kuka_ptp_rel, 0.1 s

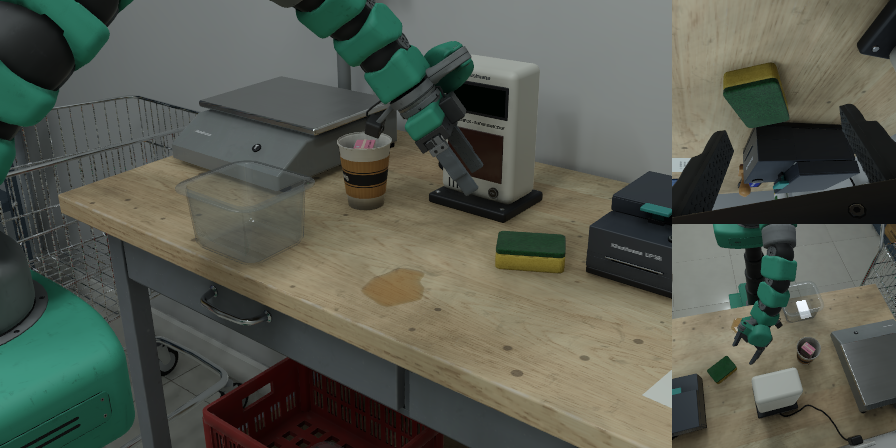R joints 27 17 -23 17 -10 15 81, 719 -156 117, 28 -51 -81, 87 49 0, 82. Torso joints 425. Camera -244 -802 561, 66 63 -41, 68 -74 -4

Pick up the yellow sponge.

PTP_REL {A1 1.49, A2 0.40, A3 -0.11, A4 0.05, A5 -1.20, A6 -0.56, A7 0.30}
